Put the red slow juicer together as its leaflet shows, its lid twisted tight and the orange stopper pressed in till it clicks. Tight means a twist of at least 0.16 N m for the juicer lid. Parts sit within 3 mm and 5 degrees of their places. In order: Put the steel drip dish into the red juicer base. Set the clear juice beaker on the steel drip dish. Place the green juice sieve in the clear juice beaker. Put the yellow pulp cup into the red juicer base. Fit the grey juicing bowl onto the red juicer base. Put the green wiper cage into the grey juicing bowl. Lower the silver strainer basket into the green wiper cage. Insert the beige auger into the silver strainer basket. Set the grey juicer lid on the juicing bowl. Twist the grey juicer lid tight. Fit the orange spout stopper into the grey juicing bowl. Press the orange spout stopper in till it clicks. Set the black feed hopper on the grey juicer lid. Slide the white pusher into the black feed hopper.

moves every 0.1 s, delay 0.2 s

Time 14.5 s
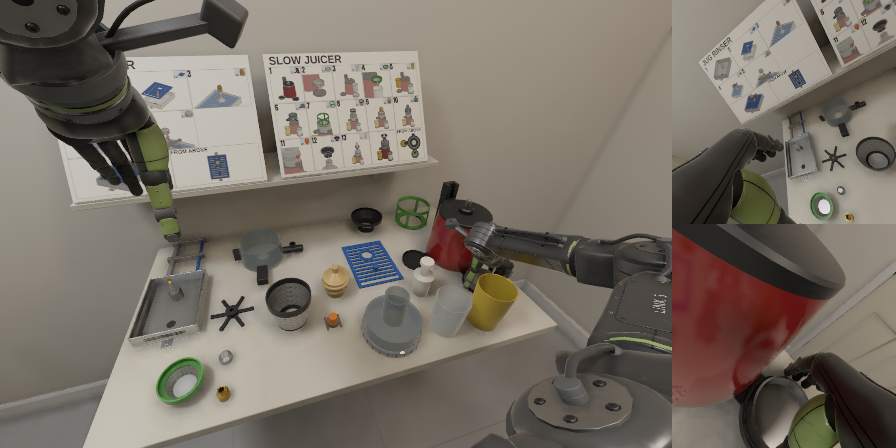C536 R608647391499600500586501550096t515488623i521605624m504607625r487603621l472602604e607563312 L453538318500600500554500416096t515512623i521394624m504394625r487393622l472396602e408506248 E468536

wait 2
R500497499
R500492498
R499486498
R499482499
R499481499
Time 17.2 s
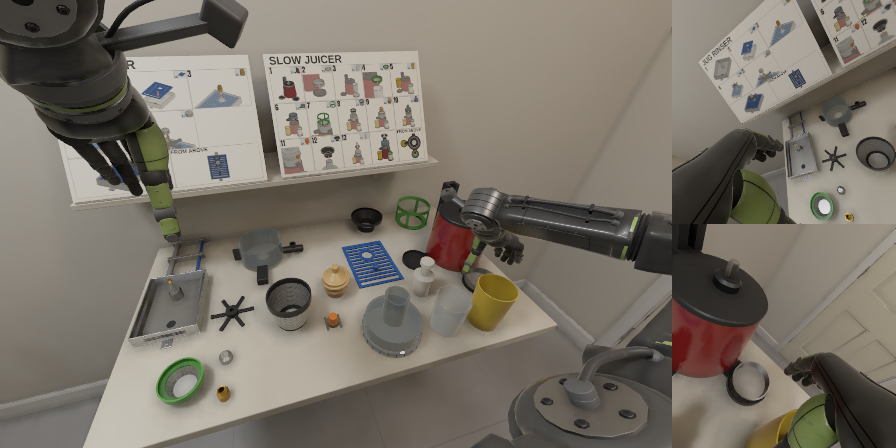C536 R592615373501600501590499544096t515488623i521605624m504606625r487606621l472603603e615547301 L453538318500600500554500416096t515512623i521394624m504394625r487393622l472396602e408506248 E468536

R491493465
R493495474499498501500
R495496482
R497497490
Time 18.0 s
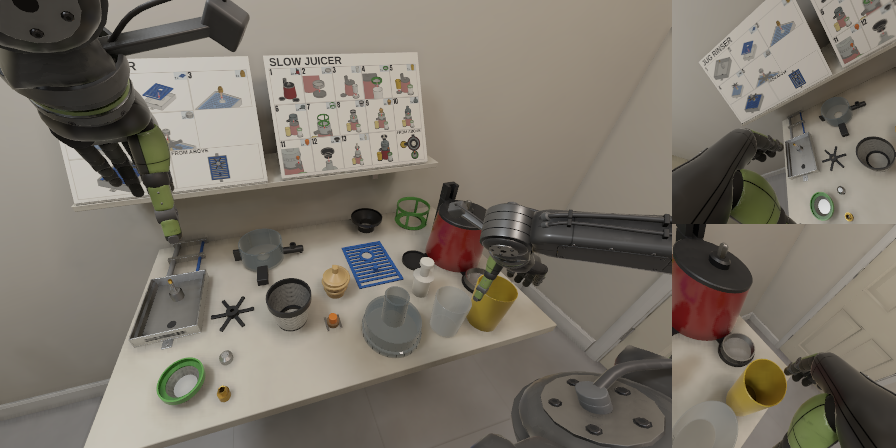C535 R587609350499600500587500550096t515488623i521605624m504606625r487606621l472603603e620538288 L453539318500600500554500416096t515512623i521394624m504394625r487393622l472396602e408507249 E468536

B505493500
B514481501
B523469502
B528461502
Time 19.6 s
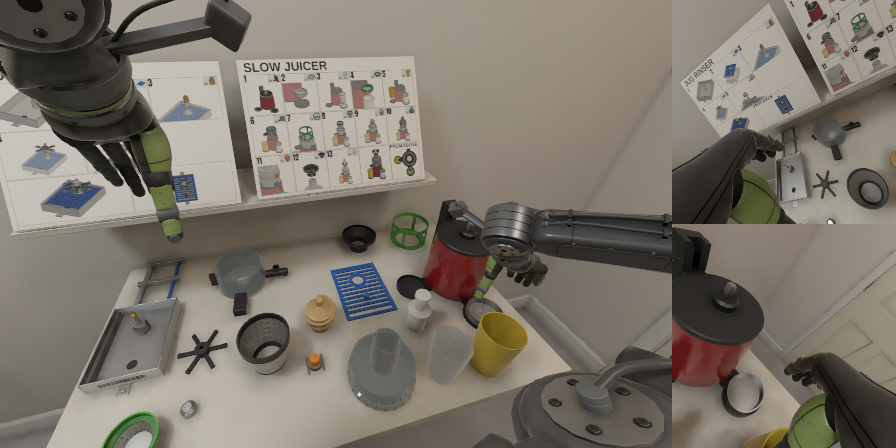C535 R587609351499600500587501550096t515488623i521605624m504606625r487606621l472603603e620538288 L453539318500600500554500416096t515512623i521394624m504394625r487393622l472396602e409507249 E468536

hold
Rt500501500m500497500r500498500l500499501
R500500500500497500500t500503501i500498501
R499500499500494500500r500498500
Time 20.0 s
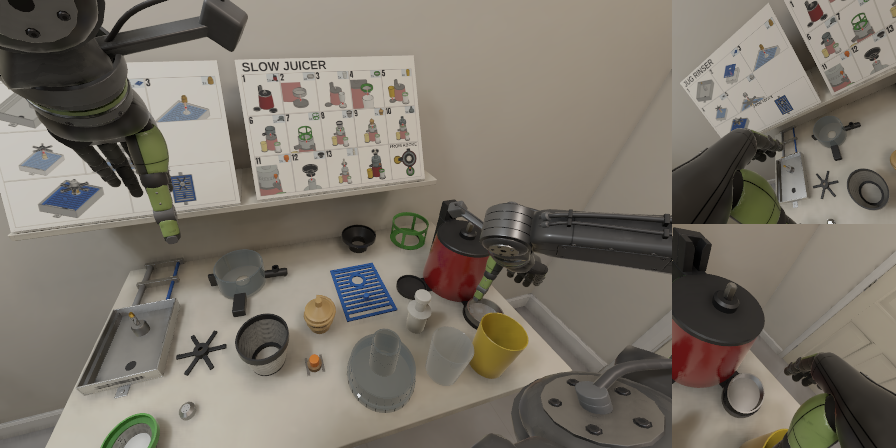C535 R587609350499600500587501550096t515488623i521605624m504606625r487606621l472603603e620538288 L453539318500600500554500416096t515512623i521394624m504394625r487393622l472396602e408507249 E468536

R497499498500490500500
R496499498499486501500
R496499497499484501500i500499500
R495499497500482501500
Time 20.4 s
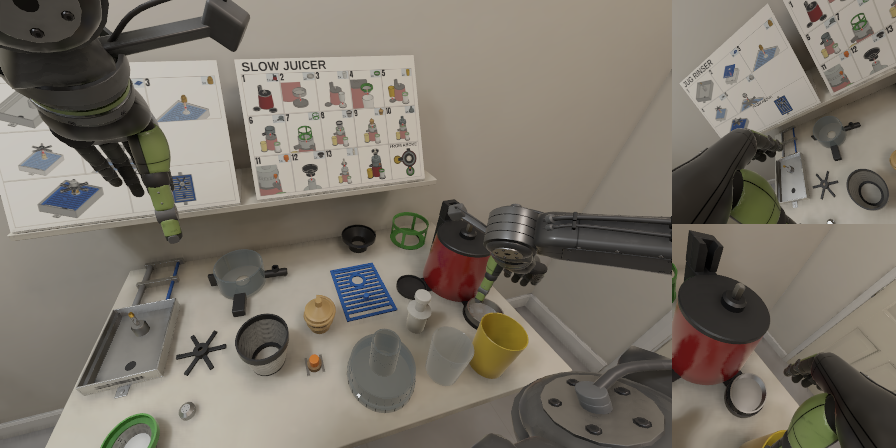C536 R586609350499600500582501558096t515491624i521604625m504603625r487604621l472602604e620537286 L453539318500600500554500416096t515512623i521394624m504394625r487393622l472396602e408507249 E468536

R495499497499481501500
R495499497499481501500
R495500497499482501500
R494500497499482501500
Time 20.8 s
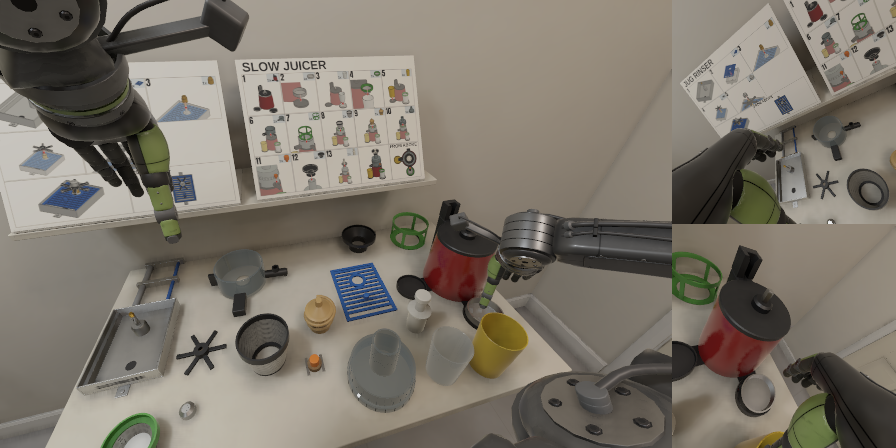C535 R584609350498600497563503577096t515491624i521602625m504603625r487604621l472602604e621533280 L453539318500600500554500416096t515512623i521394624m504394625r487393622l472396602e408507249 E468536

R494500496500481500500
R494499495500481500500
R493499495499481500500
R493500495499482500500
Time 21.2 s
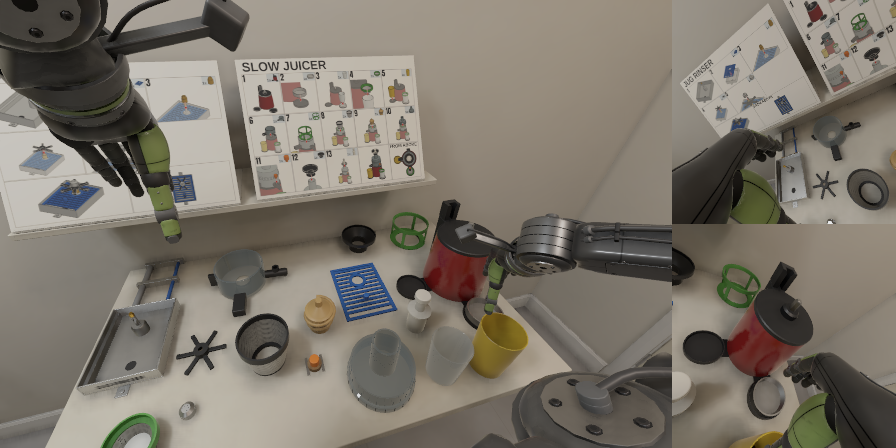C535 R582610348498600496539505592096t515491624i521602625m504603625r487604621l472602604e621529274 L453539318500600500554500416096t515512623i521394624m504394625r487393622l472396602e408507249 E468536

R493500494500482500500
R492500493500481501500
R492500493500481501500e498494493
R491500492500482500500
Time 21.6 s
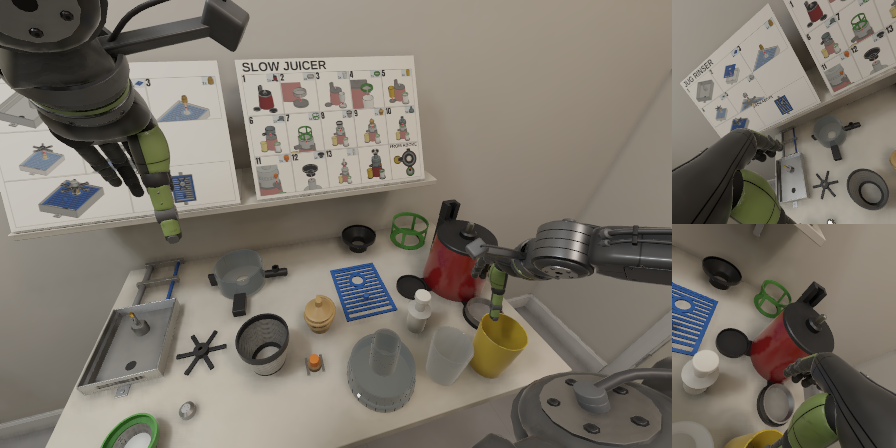C535 R579610346500600494511506599096t515491624i521602625m504603625r487604621l472602604e620526270 L453539318500600500554500416096t515512623i521394624m504394625r487393622l472396602e408507249 E468536

R490500491500482500500
R490500491500481500500
R490500490501481500500
R489501489501481500500
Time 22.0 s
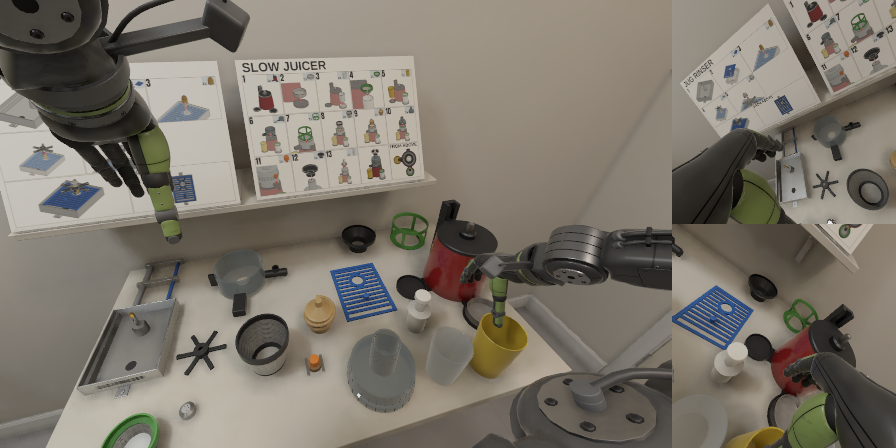C535 R576610344501600494486506599096t515491624i521602625m504603625r487604621l472602604e619522268 L453539318500600500554500416096t515512623i521394624m504394625r487393622l472396602e408507249 E468536

R489501489500481500500e492486505
R489501489500481501500e495491504
R489501489500481501500e502504498
R489502488501481500500e510519492
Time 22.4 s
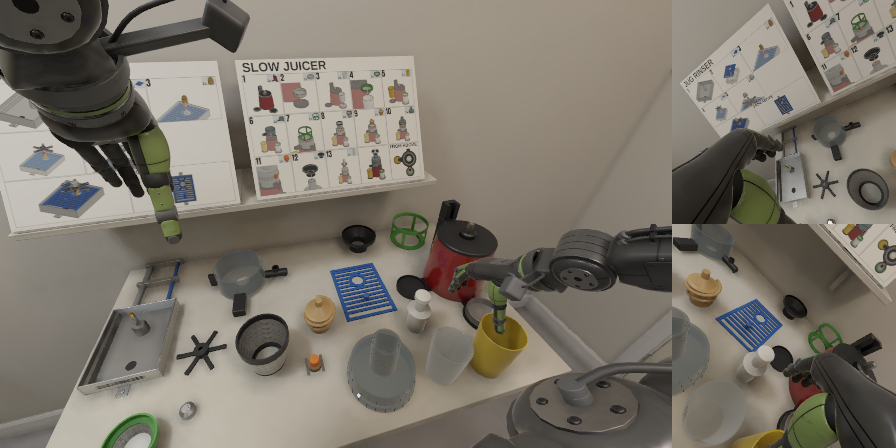C535 R572611339502600496455505589096t515491624i521602625m504603625r487604621l472602604e616516269 L453539318500600500554500416096t515512623i521394624m504394625r487393622l472396602e408507249 E468536

R489502488501481501500
R489503488501481501500
R489505489501481501500
R490505490500480500500
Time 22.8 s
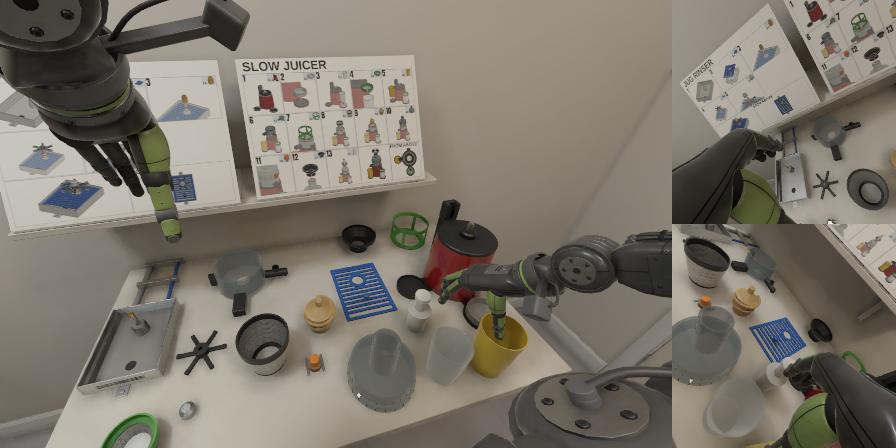C535 R567612334502600497432503573096t515491624i521603625m504603625r487604621l472602604e619522266 L453539318500600500554500416096t515512623i521394624m504394625r487393622l472396602e409507249 E468536

R491506491500481500500
R491508491501481501500
R493508492501483501500
R495506494500486501500
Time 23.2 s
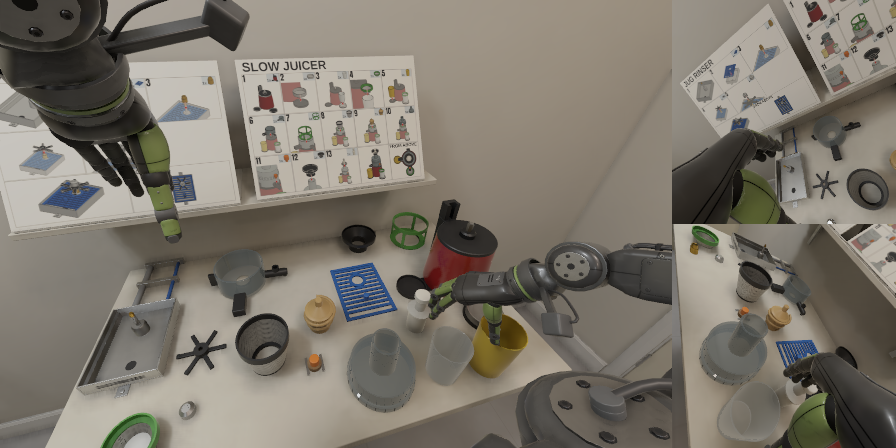C535 R563615330502600499414502550096t515491624i521603625m504603625r487604621l472602604e622532266 L453539318500600500554500416096t515512623i521394624m504394625r487393622l472396602e408507249 E468536

R496505495500490501500
R497503497500493501500
R498502498500496500500
hold
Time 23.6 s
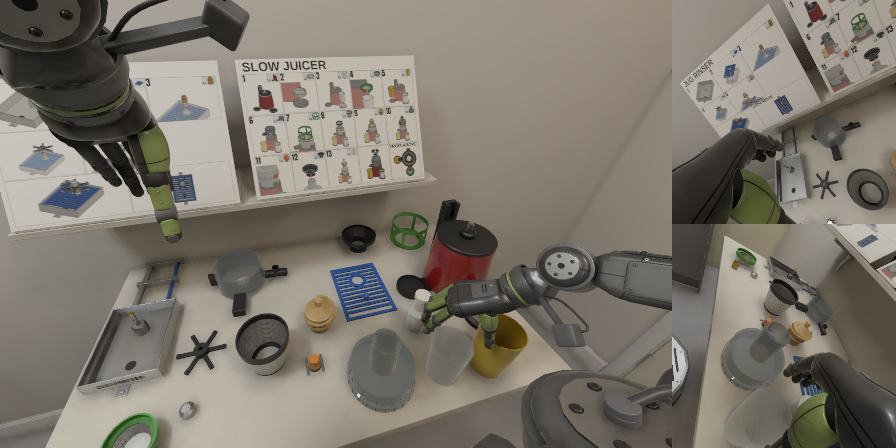C535 R561618328500600500405500532096t515491624i521603625m504603625r487604621l472602604e624538268 L453539318500600500554500416096t515512623i521394624m504394625r487393622l472396602e408507249 E468536

hold
hold
R500505499
R500511500
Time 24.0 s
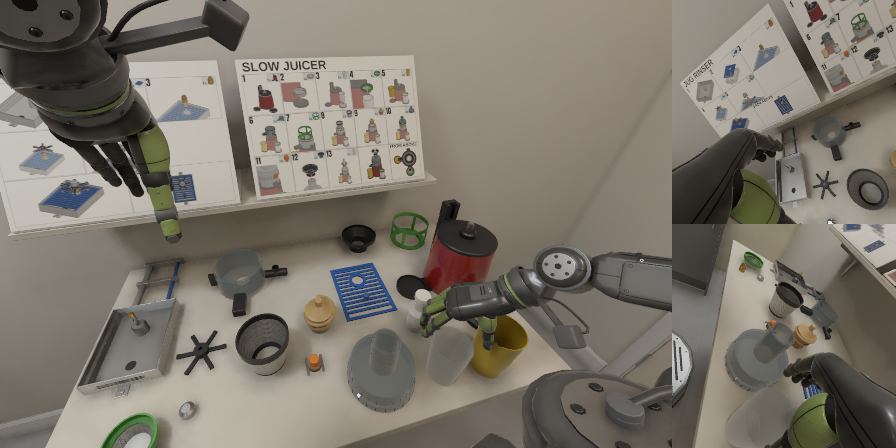C535 R561619327500600500404500527096t515491624i521603625m504603625r487604621l472602604e624538269 L453539318500600500554500416096t515512623i521394624m504394625r487393622l472396602e408507249 E468536

R499514500
R499515500
R500512500
R500508499
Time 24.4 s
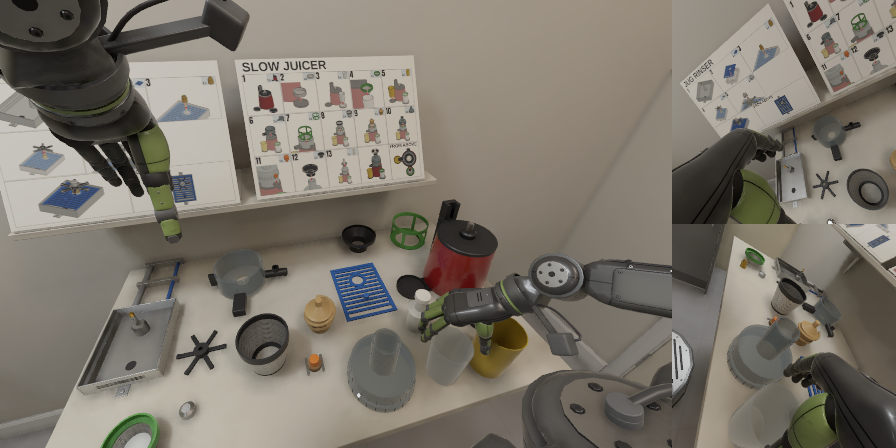C535 R561623327500600499404500527096t515491624i521603625m504603625r487604621l472602604e624539271 L453539318500600500554500416096t515512623i521394624m504394625r487393622l472396602e408507249 E468536

R499503499
hold
hold
Rt500512500i500486500m500488500r500487500l500494503
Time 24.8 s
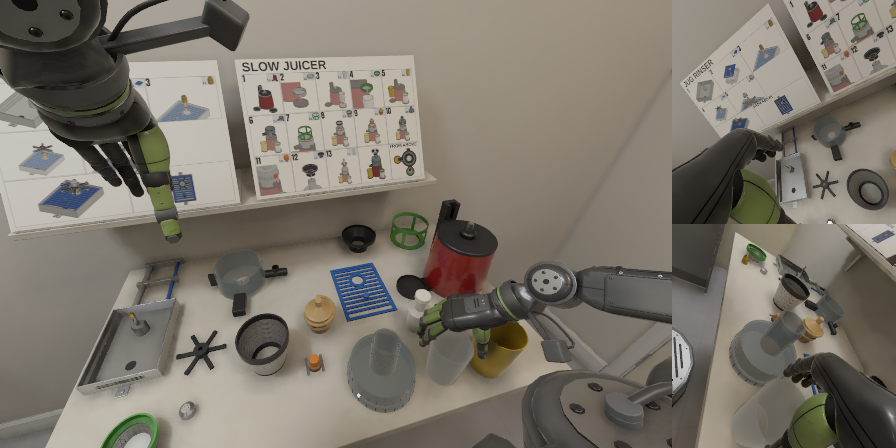C535 R561628328500600500404500527096t515491624i521603625m504603625r487604621l472602604e624540273 L453539318500600500554500416096t515512623i521394624m504394625r487393622l472396602e408507249 E468536

hold
Rt500511500i500488500m500488500r500488500
Rt500506500i500495500m500488500r500488500l500493503
Rt500502500i500498500m500500501r500494500l500491503
Rt500508501i500496501m500501500
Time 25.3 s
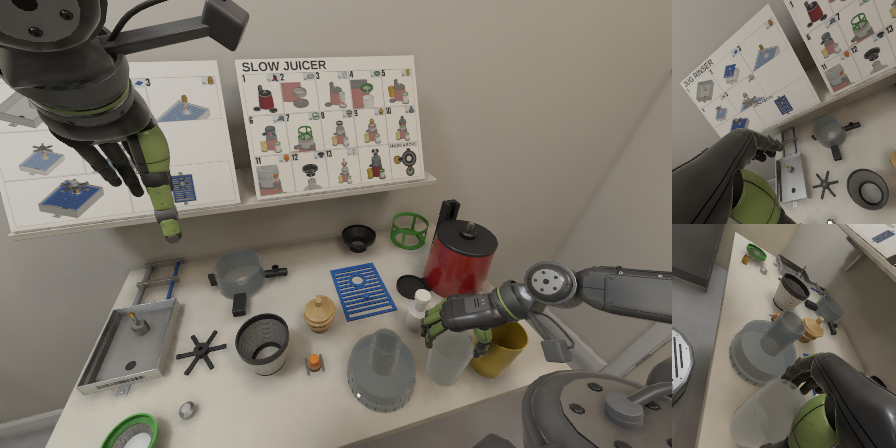C535 R561628327500600500404500527074t515501624i521590625m504591625r487590621l472596606e624540273 L453539318500600500554500416096t515512623i521394624m504394625r487393622l472396602e408507249 E468536

Rt500514501i500495501m500501500
Ri500494500m500499499
Ri499493500m500497499r500497500
Rt500510500
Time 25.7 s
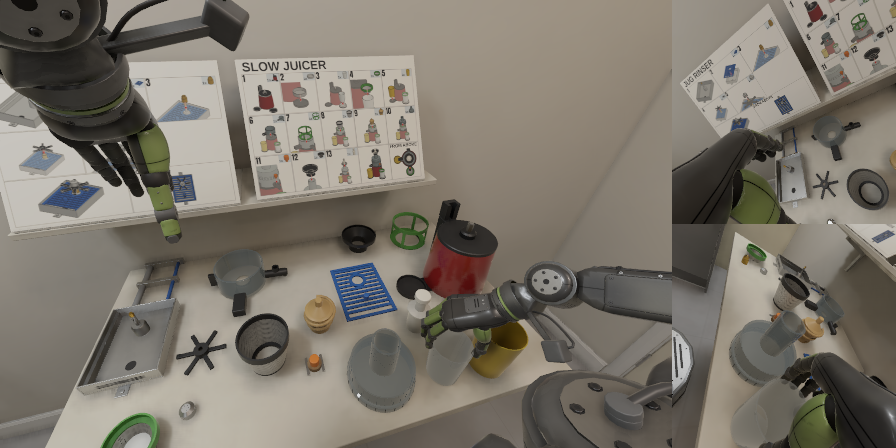C535 R561628327500600500404500527073t516503625i521590626m504592626r487586621l472587609e624540273 L453539318500600500554500416096t515512623i521394624m504394625r487393622l472396602e408507249 E468536

R499498499m500497500
R499496499t499511500i500493500r500498500
R500491499
R499485499
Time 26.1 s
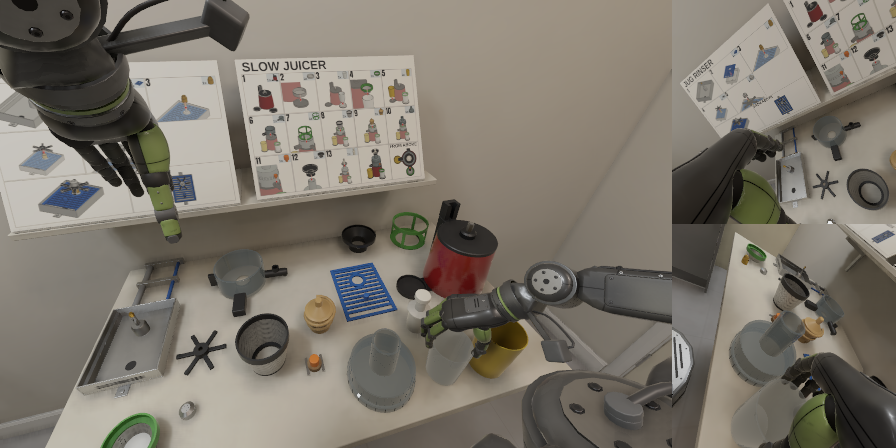C535 R561627327500600500404500527072t516503625i521590625m504591625r487585621l472587609e624540273 L453539318500600500554500416096t515512623i521394624m504394625r487393622l472396602e408507249 E468536

R499482499
R500482499
R499486499
R499493499
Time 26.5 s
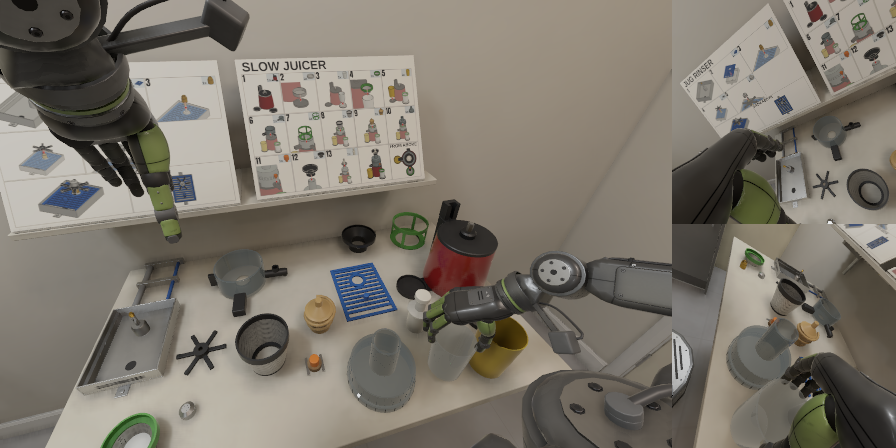C535 R561621327500600500404500527072t515503625i521589625m504591625r487585621l472587609e624539270 L453539318500600500554500416096t515512623i521394624m504394625r487393622l472396602e408507249 E468536

hold
hold
hold
hold
R499499500
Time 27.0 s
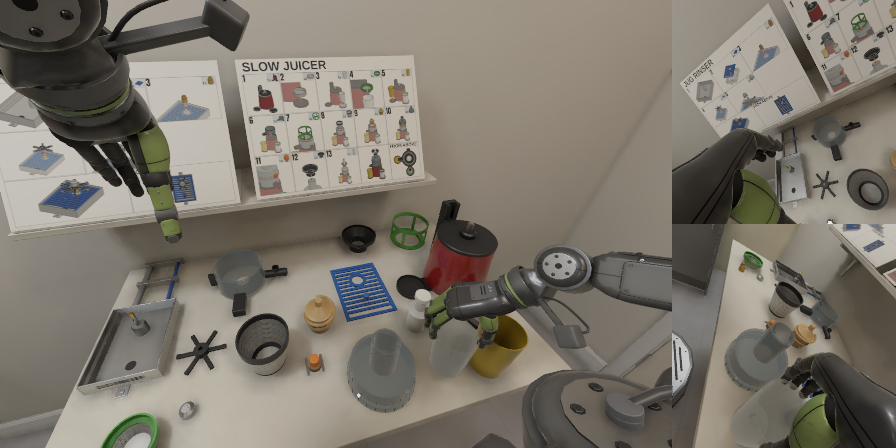C535 R561619327500600500404500527072t515503625i521589625m504591625r487585621l472587609e624538268 L453539318500600500554500416096t515512623i521394624m504394625r487393622l472396602e408507249 E468536

hold
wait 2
R497490502500498500500
R496479504501497501500
R496470508501496502500
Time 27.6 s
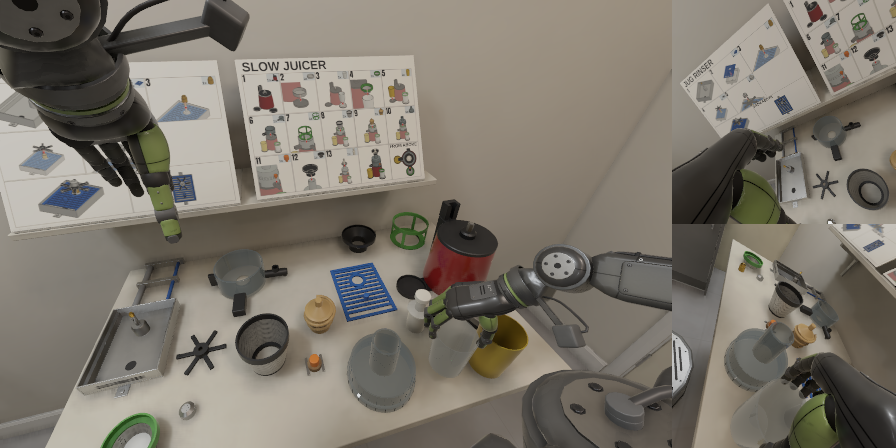C535 R561619328500600500404500527072t515503625i521589625m504591625r487585621l472587609e624538269 L453539318500600500554500416096t515512623i521394624m504394625r487393622l472396602e408507249 E468536

R498463511501495502500
R503458515500494501500
R510459519500493501500
R518464524500493501500
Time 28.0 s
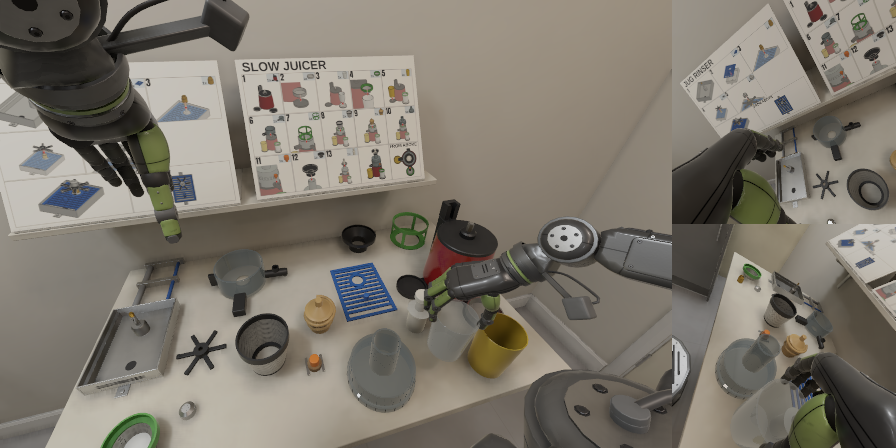C535 R559609331498600500403498522072t515503625i521589625m504591625r487585621l472587609e624539268 L453539318500600500554500416096t515512623i521394624m504394625r487393622l472396602e408507249 E468536

R525471528500493500500
R531481530500493499500
R535489529500494498500
R538498526500494498500
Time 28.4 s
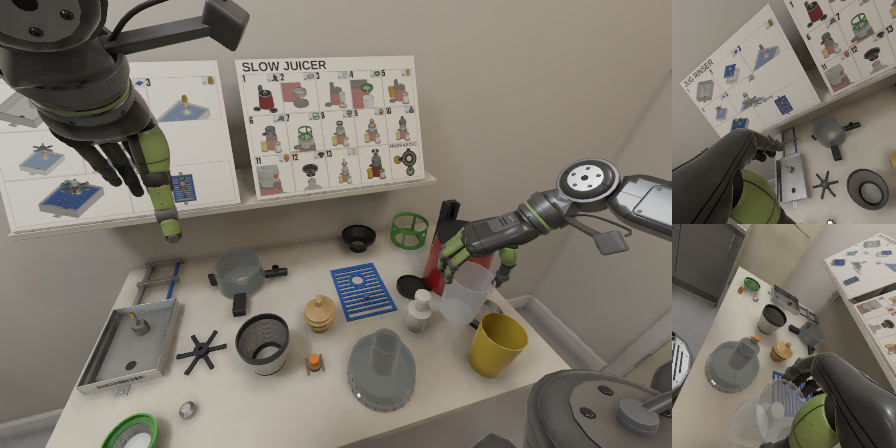C535 R567591342496600501401496511072t515503625i521589625m504591625r487585621l472587609e624542275 L453539318500600500554500416096t515512623i521394624m504394625r487393622l472396602e408507249 E468536

R539507522500494498500
R539518517501494498500
R536527511501494498500
R529536506500494498500
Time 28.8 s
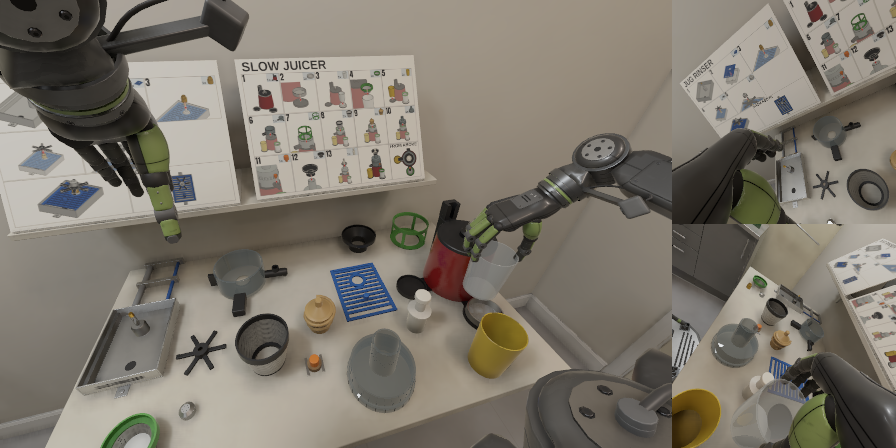C535 R581590353497600500400497502072t515503625i521589625m504591625r487585621l472588609e622545284 L453539318500600500554500416096t515512623i521394624m504394625r487393622l472396602e408507249 E468536

R521541504500495499500
R512537504501496500500
R505530504501497500500
R502522505500498500500
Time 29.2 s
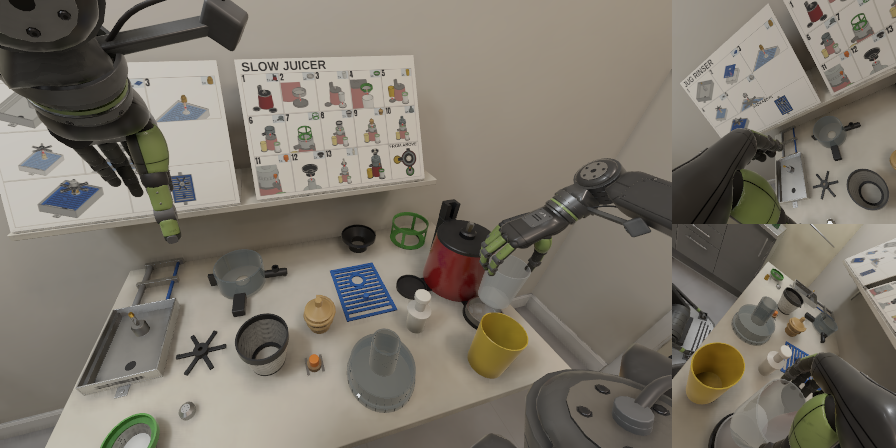C535 R597606358499600500400499492072t515503625i521589625m504591625r487585621l472588609e620547290 L453539318500600500554500416096t515512623i521394624m504394625r487393622l472396602e408507249 E468536

R500515504500498500500
R500507501
hold
hold
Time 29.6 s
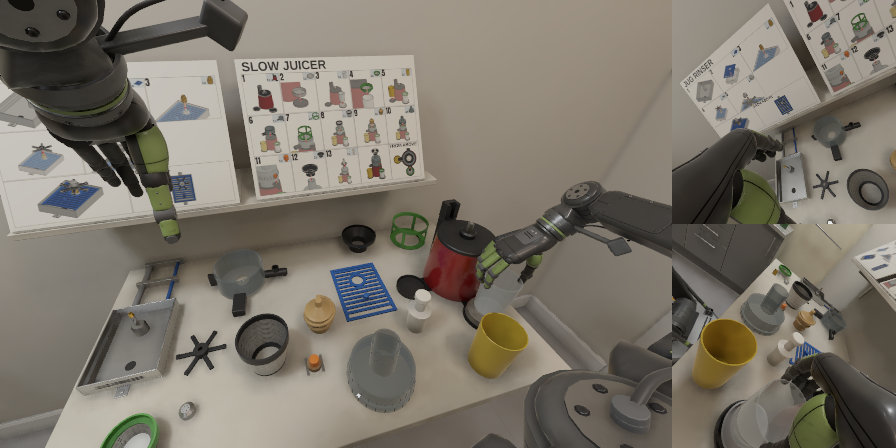C536 R599617361499600500401499488072t515503625i521589625m504591625r487585621l472587609e618550295 L453539318500600500554500416096t515512623i521394624m504394625r487393622l472396602e408507248 E468536

hold
R499498499
hold
R499499500
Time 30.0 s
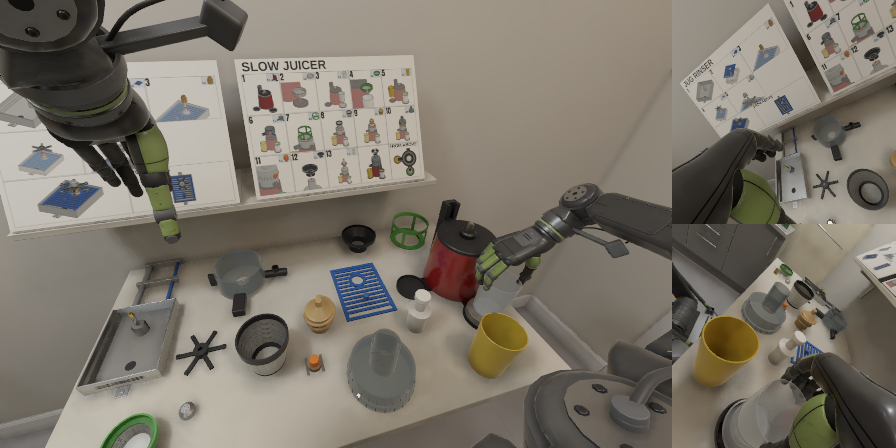C535 R599618361499600500401499488072t515503625i521589625m504591625r487585621l472587609e618550296 L453539318500600500554500416096t515512623i521394624m504394625r487393622l472396602e408507249 E468536

R500501501
R500503501
R500503500
R499505499
R499507498
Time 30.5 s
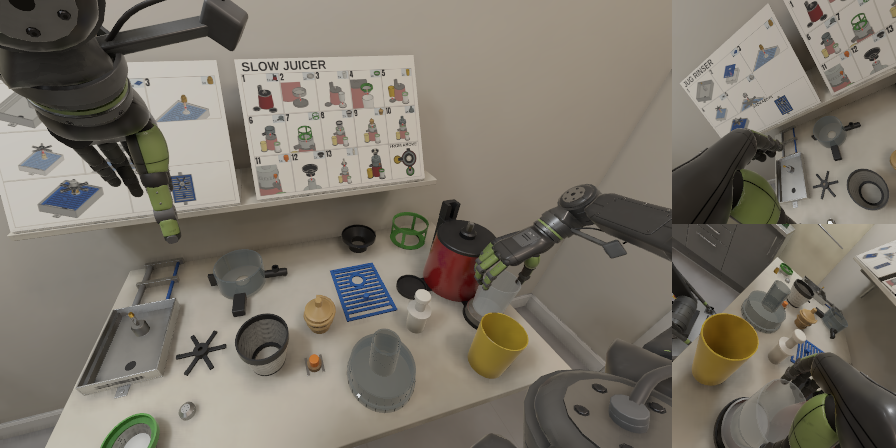C535 R599618361499600501401499488072t515503625i521589625m504591625r487585621l472588609e618550297 L453539318500600500554500416096t515512623i521394624m504394625r487393622l472396602e408507249 E468536

R499508499
R500506499
R500505499
R500505498
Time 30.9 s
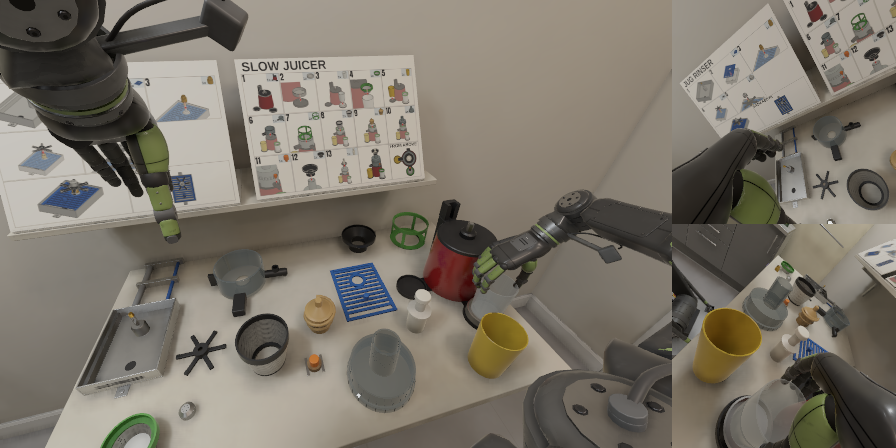C535 R599622362499600501401499488072t515503625i521589625m504591625r487585621l472587609e617551298 L453539318500600500554500416096t515512623i521394624m504394625r487393622l472396602e408507249 E468536

R499504498
R499503499
hold
R500500499
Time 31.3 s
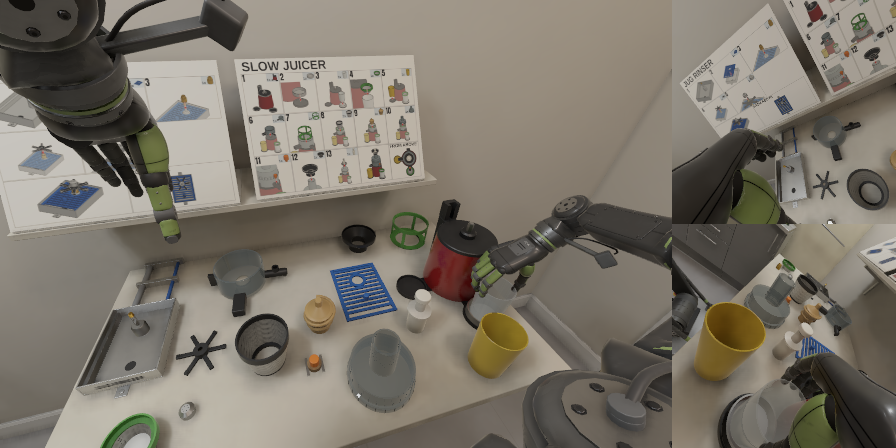C536 R599625361499600500401499488072t515503625i521589625m504591625r487585621l472587609e617551298 L453539318500600500554500416096t515512623i521394624m504394625r487393622l472396602e408507248 E468536

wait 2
Rt500506500i499497500m500499500r501499500
Rt500499500i500499500m500499500r500499500
Rt500498500i500502500m500502500r500502500l500502500
Rt500496500i500504500m500504500r500504500l500504499
Rt500491500i500512500m500510500r500516500l500512495
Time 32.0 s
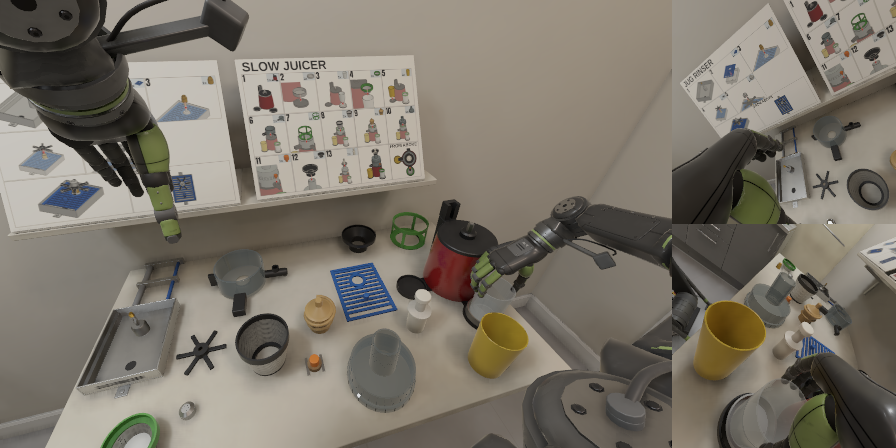C535 R599625362499600501401499488073t515502624i521590625m504591625r487585621l472587609e617551299 L453539318500600500554500416096t515512623i521394624m504394625r487393622l472396602e408507249 E468536

Rt500492500i500509500r500515500l500509496
Rt500495500i500506500l500509496
hold
R500495498
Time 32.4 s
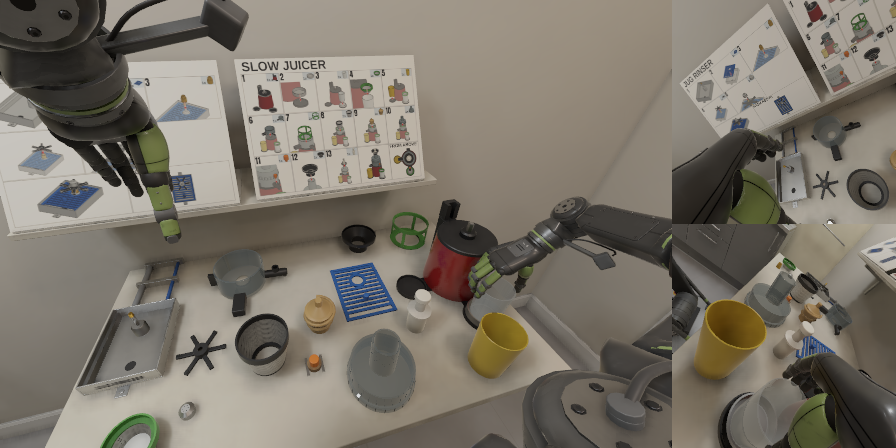C536 R599626362499600501401499488088t515495625i521599625m504598625r487595622l472593608e617551299 L453539318500600500554500416096t515512623i521394624m504394625r487393622l472396602e408507248 E468536

R500489498i500499500
R500484499
R499481499
R499484498
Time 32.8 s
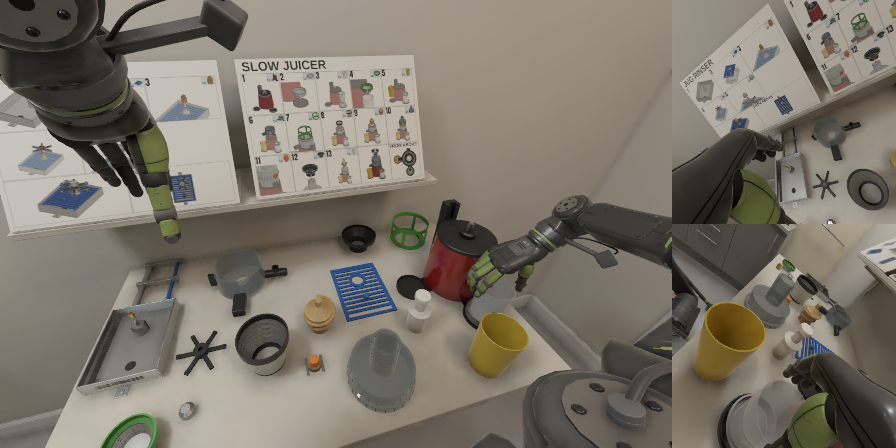C536 R599624361499600500401499488093t515492624i521601625m504601625r487602622l472599605e617551298 L453539318500600500554500416096t515512623i521394624m504394625r487393622l472396602e408507248 E468536

hold
hold
hold
Rl500502499 E495507
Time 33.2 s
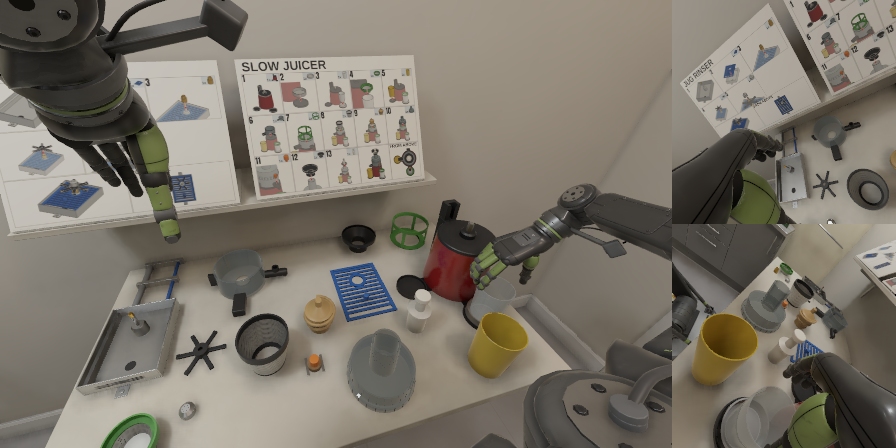C535 R599618361499600501401499488093t515492624i521600625m504601625r487602622l472599605e618550296 L453539318500600500554500416096t515512623i521394624m504394625r487393622l472396602e408507249 E468536

E481523
E468540
E466542
hold
